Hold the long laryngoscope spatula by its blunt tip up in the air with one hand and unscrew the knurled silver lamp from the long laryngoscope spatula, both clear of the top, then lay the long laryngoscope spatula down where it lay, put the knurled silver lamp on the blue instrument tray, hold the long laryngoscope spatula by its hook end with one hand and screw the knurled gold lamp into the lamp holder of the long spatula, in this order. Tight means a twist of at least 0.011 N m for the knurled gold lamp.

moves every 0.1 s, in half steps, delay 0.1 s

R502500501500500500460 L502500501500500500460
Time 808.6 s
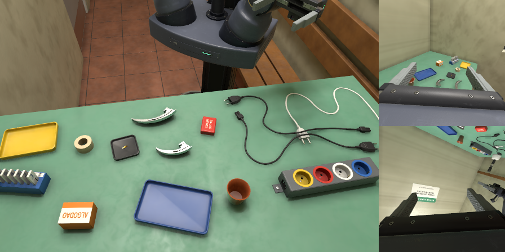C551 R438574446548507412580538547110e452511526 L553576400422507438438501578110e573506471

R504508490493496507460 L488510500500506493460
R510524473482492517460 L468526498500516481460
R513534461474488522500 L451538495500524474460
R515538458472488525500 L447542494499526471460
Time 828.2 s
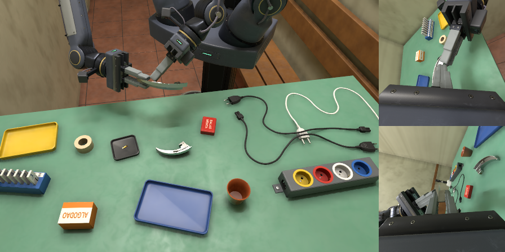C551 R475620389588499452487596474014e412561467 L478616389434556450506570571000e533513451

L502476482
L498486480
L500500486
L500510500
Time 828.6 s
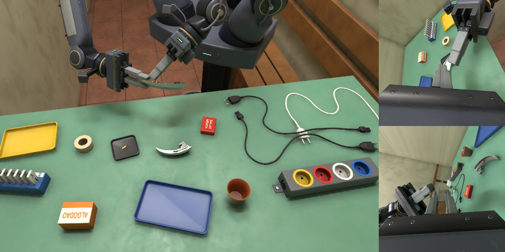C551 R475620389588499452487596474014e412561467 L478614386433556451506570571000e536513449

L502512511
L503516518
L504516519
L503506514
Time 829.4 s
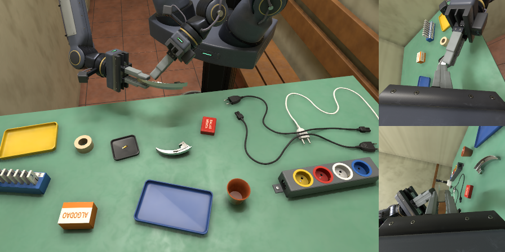C551 R475620389588499452487596474014e412561467 L479614388433556451506570571000e536512450

L499500487
L500510500
L502512511
L505516518
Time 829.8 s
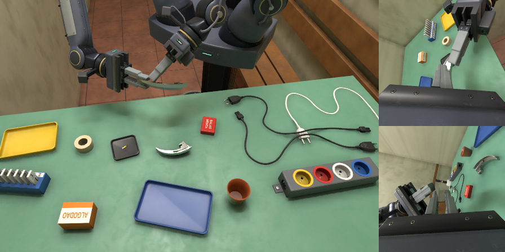C551 R475620389588499452487596475014e412561467 L478615387433556451506570571000e534513449

L504516519
L505508518504500498500
L506494513507500497510
L506486502506500499509
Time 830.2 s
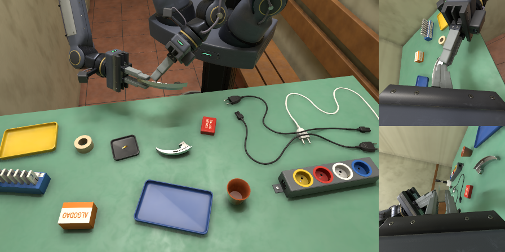C551 R475620389588499452487596474014e412561467 L479616390434558452506568573000e534513450

L503484492
L500486488
L499488490
L500492493
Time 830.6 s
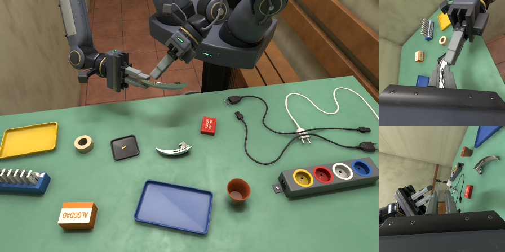C551 R475620389588499452487596474014e412561467 L479614388434558453507567574008e539512449

L500498496
hold
hold
L502498501
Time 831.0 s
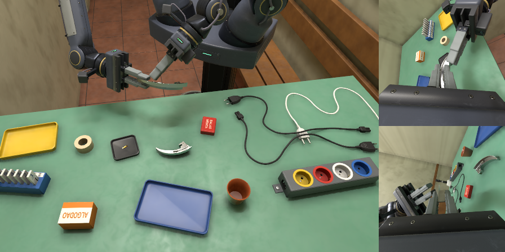C551 R475620389588499452487596475014e412561467 L479614387434558453507567574008e539512448

hold
L503498499
L502502497
L502506494499500502500
L502508494
L500506496
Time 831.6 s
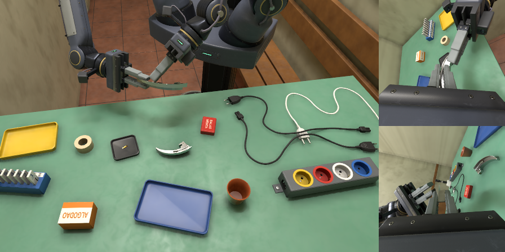C551 R475620389588500452487596475014e412561467 L479614386433557453506568573008e538512447

L498504499e486506500
L496504500e483506504
L493504500
L494504498
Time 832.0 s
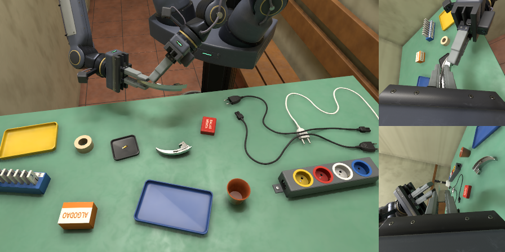C551 R475621389587500451486596475014e412561467 L478615386433557453506568573008e536513447

L494504501
L494504501
L494504501
hold
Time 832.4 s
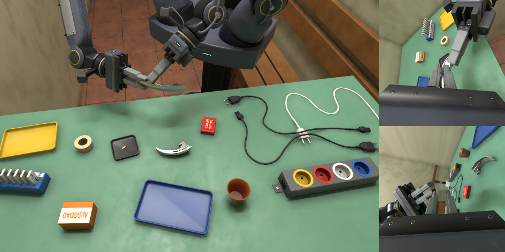C551 R474621389587501451486596476014e412561468 L477615386434558452506568573008e535513448

L497502505
L498500506
L502500508
L504502509
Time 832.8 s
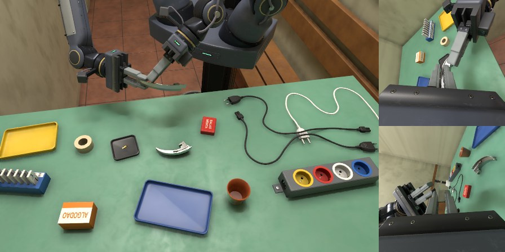C551 R475621389587500451486596475014e412561468 L477615386433557452506568573008e535513448

L505504510
L505504508
L506508506
L506508506
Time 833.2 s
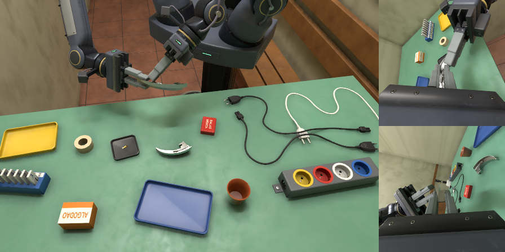C551 R475620389588500452487596475014e412561467 L478615388433557452506568573008e535513449

hold
L505506503
hold
hold
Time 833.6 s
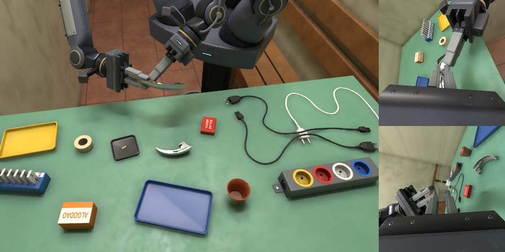C551 R475620389588500452486596475014e412561467 L478616388433557452506568573008e535513449

L503504502
L501502503
L502500504
hold
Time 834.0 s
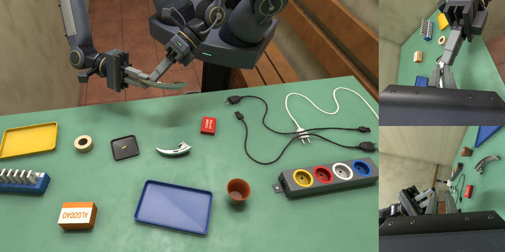C551 R475620389588499452487596474014e412561467 L478617389433558453506568573008e534513449

hold
hold
L502498501500500500492
hold
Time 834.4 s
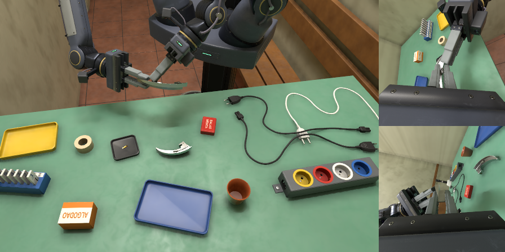C551 R475620389588499452487596474014e412561467 L478617389433558453506568573008e534513449

hold
hold
hold
hold
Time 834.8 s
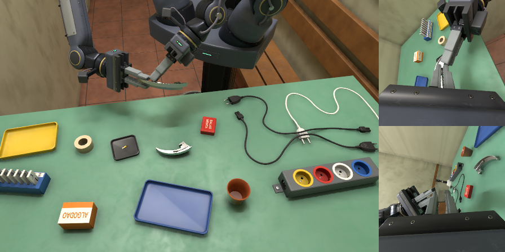C551 R475620389588499452487596475014e412561467 L478617389433558453506568573003e534513449

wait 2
Le505500492
Le523496472
Le540496456
L502500501e546498451
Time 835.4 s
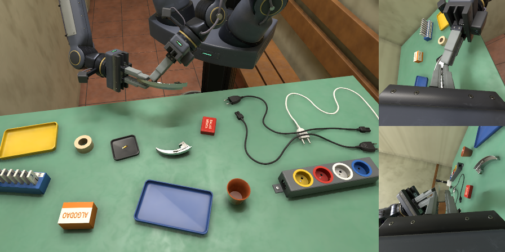C551 R475620389588499452487596475014e412561467 L478617389433558452506568573003e538513444

Le545500453
Le541502455
Le539504454
Le537506457
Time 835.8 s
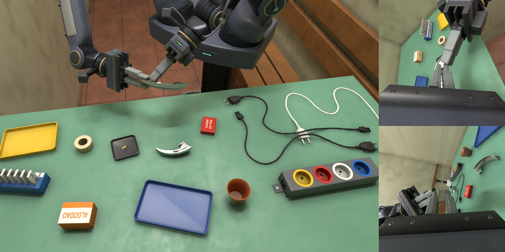C551 R475620389588499452487596475014e412561467 L478617389434558452506568573003e547513435

Le536508459
Le535510460
Le535512460
Le534514462
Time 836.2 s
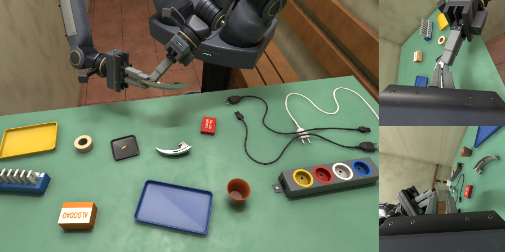C551 R475620389588499452487596475014e412561467 L478617389434558452506568573003e555515427

L502494504e532512468
L504482512e528498497
L505464518e528484523
L507450507e536478540
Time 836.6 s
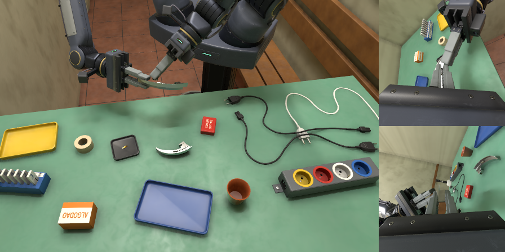C551 R475620389588499452487596474014e412561467 L479613390433558453506568573003e561515426

L514446483
L527462443
L536484414
L541504403
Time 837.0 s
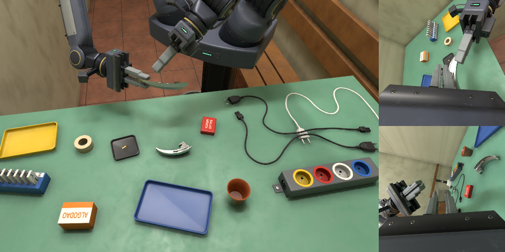C551 R475620389588499452487596474014e412561467 L483606381433558453506568573003e570513429

L539514413503502499500
L527526443511508498500
L519538467520514494500
L510550488527518491500
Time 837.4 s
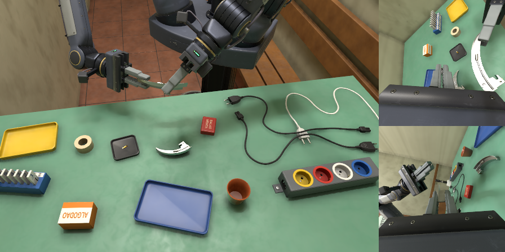C551 R475620389588499452487596475014e412561467 L489611367432563461512562578003e580521417

L507554500530520491500
L505558508530520491500
L502558511530522491500
L501560513531522492500
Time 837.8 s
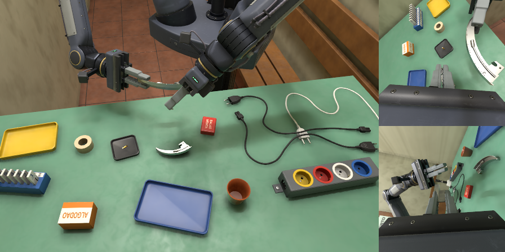C551 R475620389588499452487596475014e412561467 L490623368433573486528542586003e587535404

L502562511533522490500
L502560511531520489500
L501558513531520489500e485572450
L503558514530522491500e481576452
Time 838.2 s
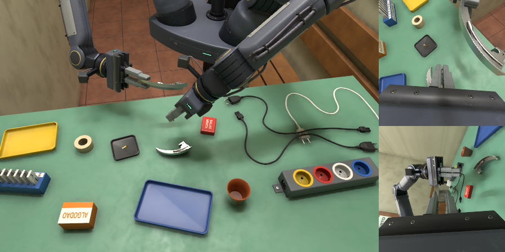C551 R475620389588499452487596475014e412561467 L490636370439578513543519588003e585549393

L505558510530520491500e475574458
L504562509524516492500
L502562508518512495500
L501554506
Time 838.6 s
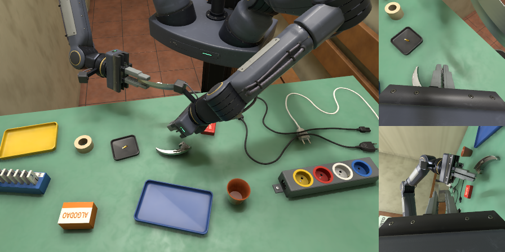C551 R475620389588499452487596475014e412561467 L491649371446577534554501584003e581563385

L501538503
L502518501498500499500
hold
hold
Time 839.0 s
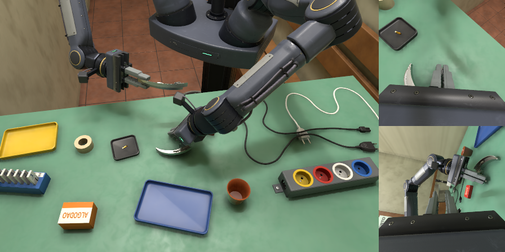C551 R475620389588499452487596475014e412561467 L491655372446577535555500583003e579567384

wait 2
L499498502500500500510
L501498503500500500509
L501498503
hold
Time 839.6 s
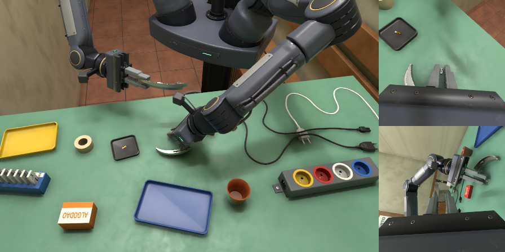C551 R475620389588499452487596475014e412561467 L491654372446577536555500583013e579566384

L503492499500500500518
L513472494
L523448491
L520422498
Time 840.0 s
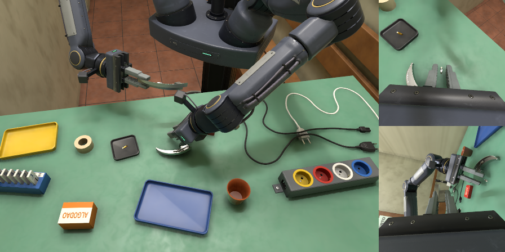C551 R475620389588499452487596475014e412561467 L493649370446577535555500583031e581563386

L511406509e520448525
L504398517
L501396517
L499396521
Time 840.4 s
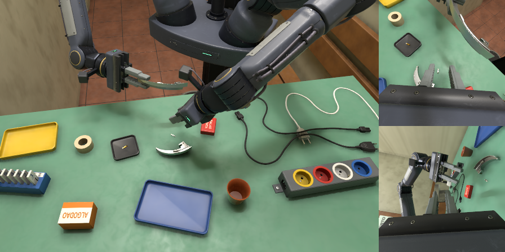C551 R475620389588499452487596475014e412561467 L495629373446577535555500583031e585550392

L500400522
L503414528498502499500
L505434534492506497500e507458533
L507460530483512494500
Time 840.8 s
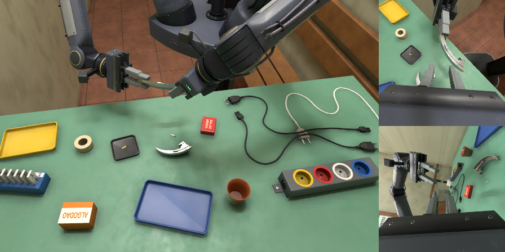C551 R475620389588499452487596475014e412561467 L495611378448578534556502583031e586539400

L507480526476516489500
L507490526473518487500
L506492528470518488500
L508494529470518488500
